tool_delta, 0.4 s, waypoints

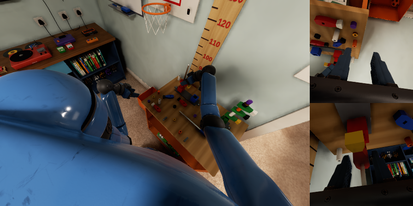R 231 606 572, -37 83 42, -74 0 -67, 42. L -135 566 434, 49 77 41, -64 0 77, 40. Base. Camera 1443, 0 85 53, 100 0 0

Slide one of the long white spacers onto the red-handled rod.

R509518354508482510500 L418570605508503501500 B500500500
